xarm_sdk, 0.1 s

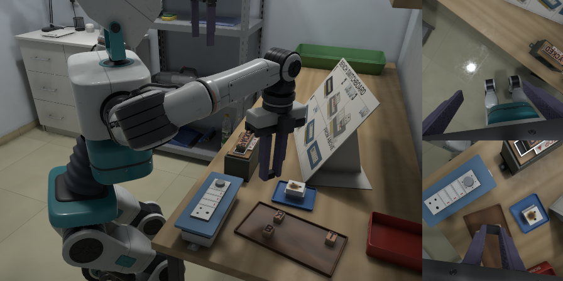R 336 -458 138, -1 -1 -100, 100 10 -1, 27. L 367 69 339, 0 0 -100, 0 -100 0, 128. Base. Camera -47 -1021 595, 33 81 -49, 93 -38 1
right.set_servo_cartesian([335.5, -457.6, 137.6, -179.6, 0.8, 95.7])
right.set_gripper_position(177)
left.set_servo_cartesian([367.0, 69.1, 339.4, -180.0, 0.0, 0.1])
left.set_gripper_position(850)
base.move(0.0, 0.0, 0.0)

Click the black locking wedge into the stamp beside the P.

right.set_servo_cartesian([339.2, -403.0, 138.2, -180.1, -0.1, 79.2])
right.set_gripper_position(105)
left.set_servo_cartesian([366.9, 69.1, 339.5, -180.1, 0.0, 0.1])
